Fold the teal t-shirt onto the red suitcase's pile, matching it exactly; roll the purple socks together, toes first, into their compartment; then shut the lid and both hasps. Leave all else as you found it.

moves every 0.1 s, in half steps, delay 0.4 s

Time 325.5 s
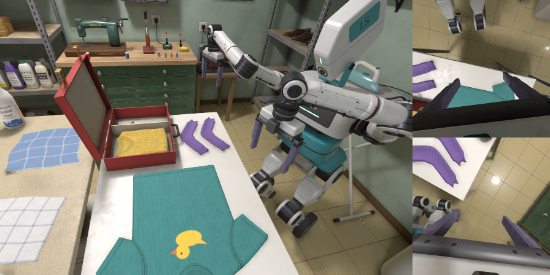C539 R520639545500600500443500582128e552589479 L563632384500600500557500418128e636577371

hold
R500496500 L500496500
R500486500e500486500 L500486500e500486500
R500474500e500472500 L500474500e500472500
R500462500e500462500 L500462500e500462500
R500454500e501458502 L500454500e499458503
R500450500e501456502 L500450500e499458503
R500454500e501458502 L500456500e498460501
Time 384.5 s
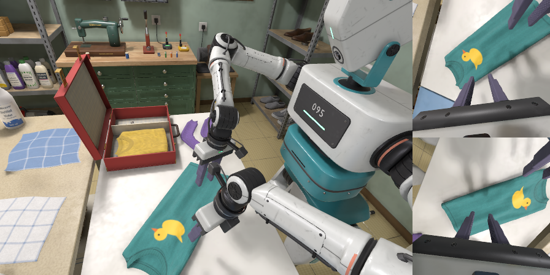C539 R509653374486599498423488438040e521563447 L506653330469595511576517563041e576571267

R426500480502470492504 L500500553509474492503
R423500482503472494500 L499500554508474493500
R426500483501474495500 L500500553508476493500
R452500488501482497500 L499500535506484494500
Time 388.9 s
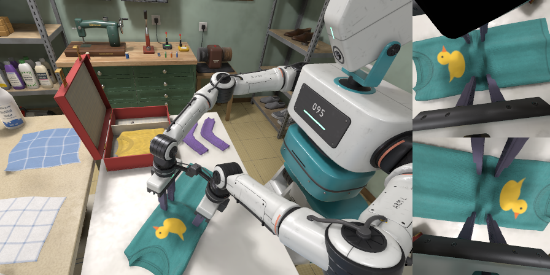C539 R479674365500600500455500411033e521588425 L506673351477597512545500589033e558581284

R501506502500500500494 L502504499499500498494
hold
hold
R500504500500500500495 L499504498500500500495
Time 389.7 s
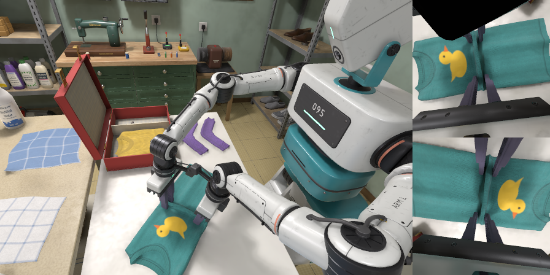C539 R479674365500600500455500411022e521588425 L507673351477597511545500589022e558581284

R500506500502500499496 L502504499500500500496
hold
hold
R501506502500500500495 L500504500499500498496
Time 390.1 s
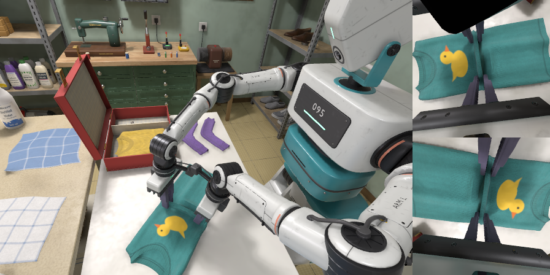C539 R479674365500600499455499411015e521588425 L506673351477597511545500589015e558581284

hold
hold
hold
hold
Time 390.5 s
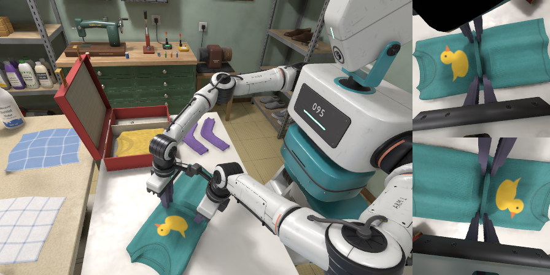C539 R479674365500600500455500411012e521589424 L507673351476596512545500589012e558581284

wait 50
R499496503 L500496500
R499488503 L502488499
R501482502 L500482500
R500480500 L500480500e502484499
R500478500 L500478500e504482495
R500478500 L500476500e504486495
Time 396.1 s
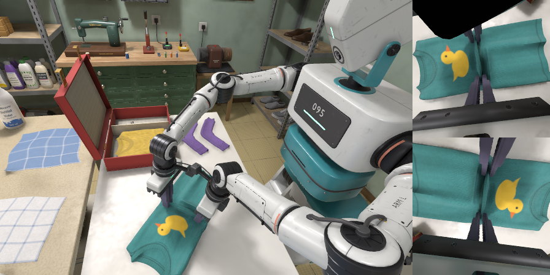C539 R479674365500600500455500411008e521588425 L507673351477597511545500589008e558581284

R500476500 L500476500e504488495
R500474500 L500474500e503482498
R500472500e500478500 L500472500e503488498
R500468500 L500470500e506486494
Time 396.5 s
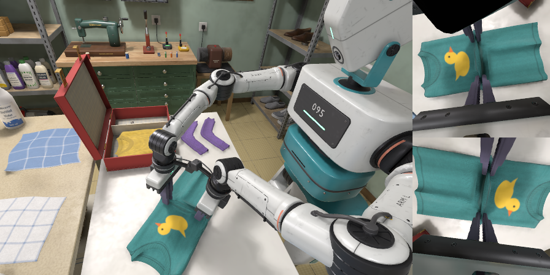C539 R479670365500600500455500411008e521586426 L507669351477597511545500589008e559578283

R502466499 L499468498e505480497
R500466500 L499466498
R500466500 L500466500
R499464498 L500464500
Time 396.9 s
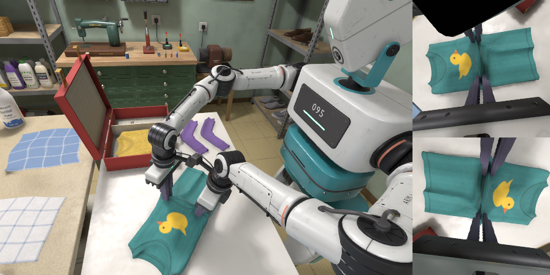C539 R479664365500600500455500411008e520582426 L507663351477597511545501589008e559575283

R500462500 L500462500
R498462501 L500462500
R498460501 L501462502
R500462500 L501460502
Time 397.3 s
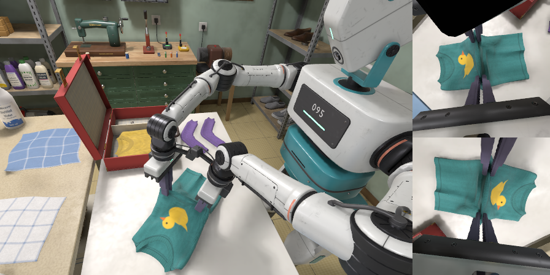C539 R479656365500600500455500411008e521578427 L507656351477597511545500589008e561571282

R501462502 L500460500
R500460500 L499462498
R500462500 L498462501
R500462500e505476497 L500462500
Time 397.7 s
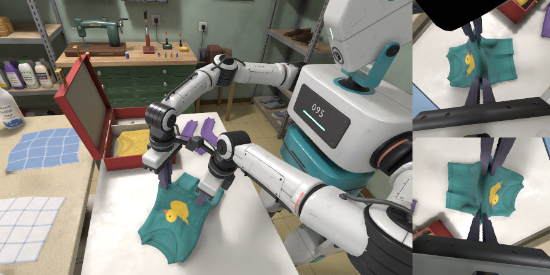C539 R479648365500600500455500411008e521574427 L507647351477597511545500589008e562567282

R502462499 L500462500
R500464500 L500464500
R500466500 L500466500
R500466500 L500466500
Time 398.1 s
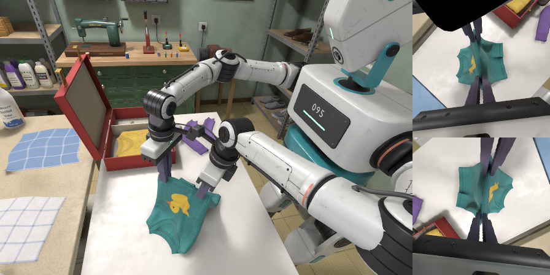C539 R479639365500600500455500411008e521570427 L507639351477597511545500589008e563563282

R502468499 L500468500
R500470500 L500470500
R500472500 L498472501
R500474500 L500474500
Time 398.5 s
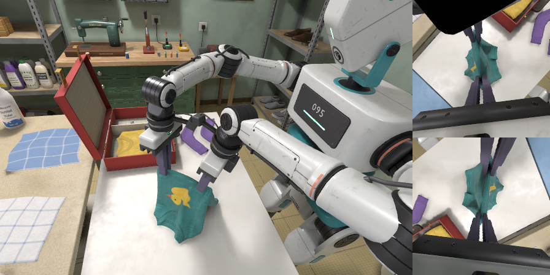C539 R479631365500600500455500411008e522566427 L507630351477597511545500589008e564560282

R500478500 L502478499
R500480500 L500480500e505486501
R500482500 L498480501e505486501
R501482502500502500500 L500482500500502500500e504492500
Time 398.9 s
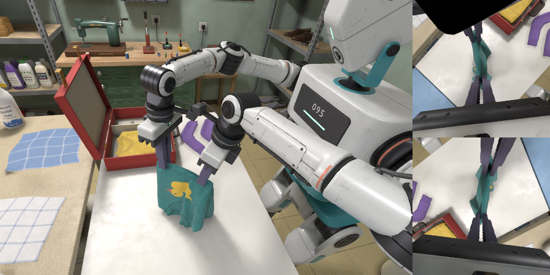C539 R479624365500600500455500411008e523563426 L506624351477597511545500589008e565557282

R501482502500504500500 L502484499500504500500e504494500
R502482503498504501500 L502484499500504500500
R505484504498506501500 L501482497498506501500
R506484506498508501500 L501482497497508502500
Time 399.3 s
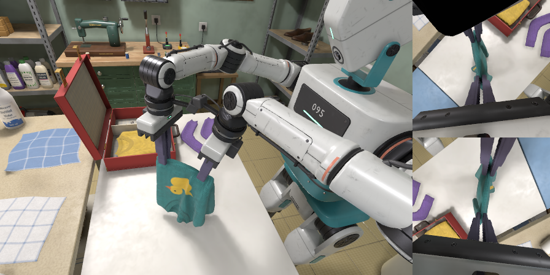C539 R479620365500600500455500411008e524561425 L507619351477597511545500589008e566555283

R507484505498510501500e502482515 L501484497497508502500
R507484505497510502500 L502486496498510501500
R508484507497512502500 L502484496498512501500
R511484507497512502500 L502484496497512502500
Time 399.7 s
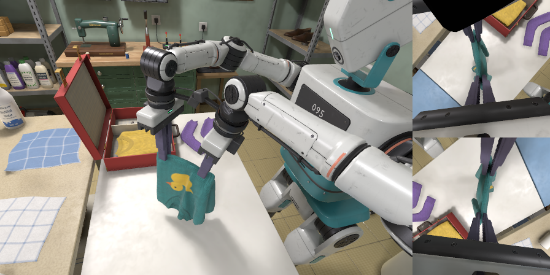C539 R480616366500600499452499412008e525560426 L507615351477597512548501588008e567553283

R512484509497514502500 L502484496497514502500
R512486509497516502500 L502486496497516502500
R512486509497516502500 L501486495495516503500
R514486508497516502500 L503488494496516505500
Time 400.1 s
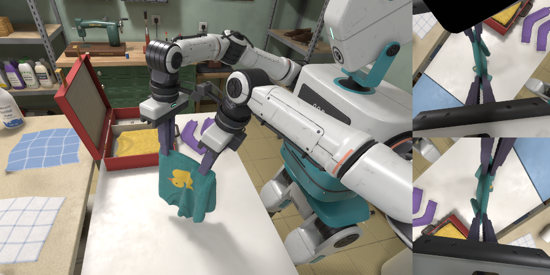C539 R481613367498600497445496417008e525556430 L507612350477597512555503584008e567552282

R517488509497518502500 L502488496498518504500
R518488511497520502500 L502488496498520504500
R518488511496520505500 L502488496496520505500
R518488511496520505500e508480530 L502490496496520505500
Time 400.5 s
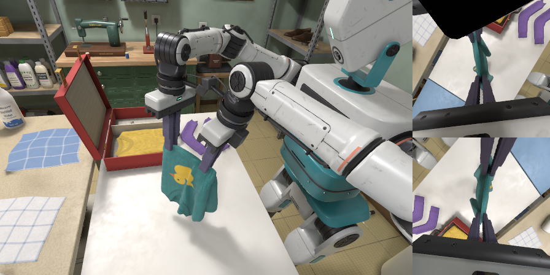C539 R484609369496600495436493423008e525553437 L508608349476596511564507577008e568552282

R519490510496520505500e510480526 L502490496496520505500
R519490510496522505500 L501490495496522505500
R519492510498522504500 L501492497496522505500
R521492509496522505500 L501492497496522505500
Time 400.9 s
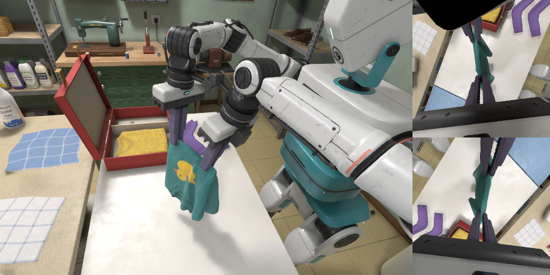C539 R488607371492599493426489434008e525551443 L508606348475596512574511566008e570552280

R522494510497524506500 L501494497497524506500
R524494509499524505500 L501494497497524506500
R523494508499524505500 L501496497497524506500
R523496508497524506500 L499496498497524506500
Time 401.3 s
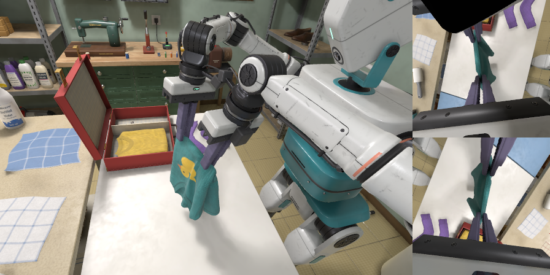C539 R492605373487599491417484447008e528547449 L508604348473595514583516553008e571552279

R526498508497524506500e514478513 L499496498497524506500
R523498508499522505500 L500498500499522505500
R514500504499514503500 L500500500500514504500
hold
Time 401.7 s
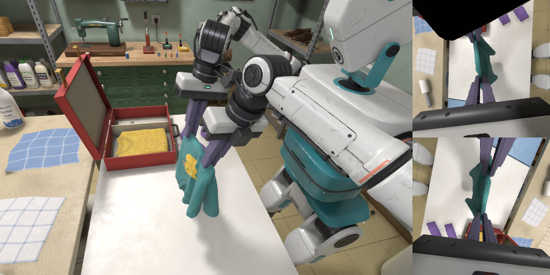C539 R497603375480598492409479463008e530544453 L509603347471594516591521537008e572554277

R500500500
hold
hold
hold
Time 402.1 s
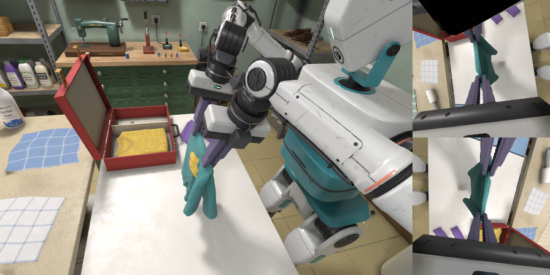C539 R501603377475597494406474478008e532540455 L509602347470593519594526522008e573555275

hold
hold
hold
hold
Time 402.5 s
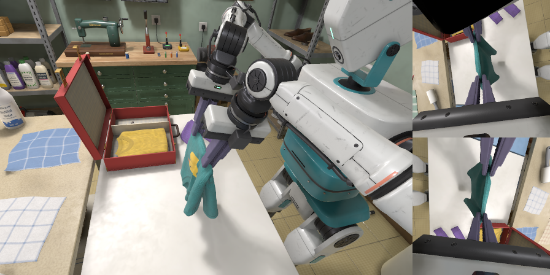C539 R501603377475597494406475478008e532540455 L509602347470593520594526522008e573555275

hold
hold
hold
hold
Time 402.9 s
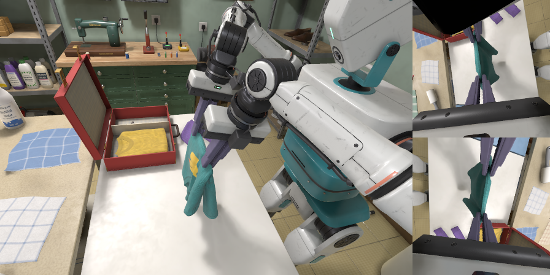C539 R501603377475597494406475478008e532540455 L508602347470593520594526522008e573555275

hold
hold
hold
hold
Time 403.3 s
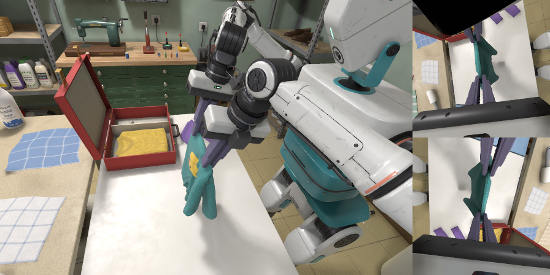C539 R501603377475597494406475478008e532540455 L508602347470593520594526522008e573555275

hold
hold
hold
B495500500
